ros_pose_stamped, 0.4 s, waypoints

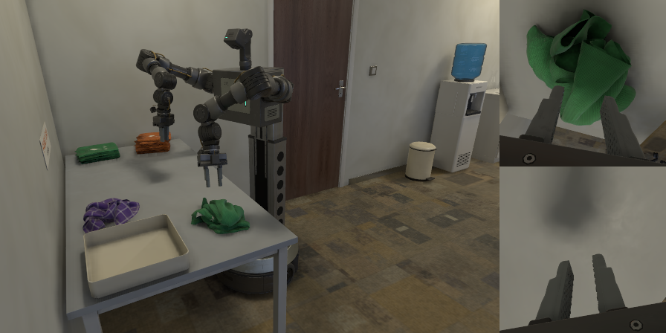R 482 -160 993, 5 -7 -100, -95 -32 -3, 22. L 568 323 914, 23 32 -92, -93 36 -11, 39. Base. Camera 1338 1287 1454, -66 -66 -36, -70 72 -2
right_pose: {position: {x: 0.4816, y: -0.1602, z: 0.9927}, orientation: {x: 0.813, y: -0.581, z: 0.042, w: 0.013}}
right_gripper: {position: 0.0219}
left_pose: {position: {x: 0.5681, y: 0.3227, z: 0.9140}, orientation: {x: -0.560, y: 0.804, z: 0.065, w: 0.190}}
left_gripper: {position: 0.0395}
base: {forward: 0.0000, left: 0.0000, turn_left: 0.000}

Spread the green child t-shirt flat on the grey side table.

right_pose: {position: {x: 0.4816, y: -0.1605, z: 0.9927}, orientation: {x: 0.813, y: -0.581, z: 0.041, w: 0.013}}
left_pose: {position: {x: 0.5700, y: 0.2949, z: 0.8810}, orientation: {x: -0.529, y: 0.829, z: 0.081, w: 0.161}}
base: {forward: 0.0000, left: 0.0000, turn_left: 0.001}
